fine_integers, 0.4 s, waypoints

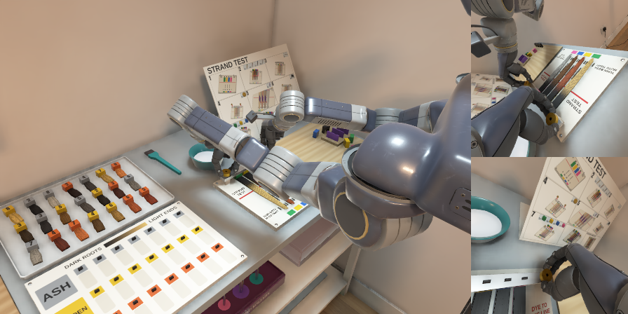R 581 -155 58, 1 0 -100, 84 -54 1, 17, tips 13 30 124, 24 63 126, 5 61 124, -10 41 57, -22 41 51. L 581 27 59, 0 0 -100, 30 95 0, 18, tips 16 -29 124, 23 -61 125, 7 -63 125, -10 -42 56, -22 -42 51. Base. Camera -44 627 692, 58 -59 -56, -70 -72 3
58071,-15458,5844,27502,15034,58,1712,1345,2982,12441,2387,6262,12584,531,6127,12416,-978,4094,5686,-2161,4105,5138,58131,2717,5879,-4791,-31040,62,1754,1567,-2935,12406,2348,-6111,12539,657,-6268,12547,-1003,-4207,5631,-2182,-4166,5062,0,0,0

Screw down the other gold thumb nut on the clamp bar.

58208,-15558,5851,27518,15011,-86,254,1849,4480,11942,2287,5461,12284,531,5728,12217,-985,4238,5619,-2114,4087,5143,58118,2627,6000,-4711,-31053,55,287,1552,-4317,12022,2246,-5501,12338,657,-5560,12346,-1045,-4165,5686,-2146,-4168,5048,-14,23,5
